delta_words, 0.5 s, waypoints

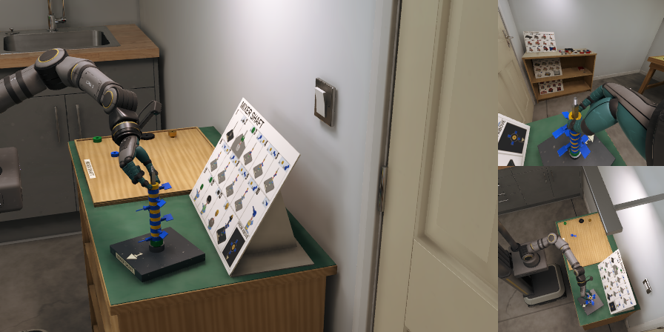R -207 578 1313, 62 74 -26, -39 0 -92, 10, tips 13 23 105, 13 53 106, 5 37 57. Base. Camera 760, 0 38 93, 100 0 0

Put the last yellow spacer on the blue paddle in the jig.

R left 2 up 6 tipaway 0 open 3t500498500i500502500m501500500 B500500500
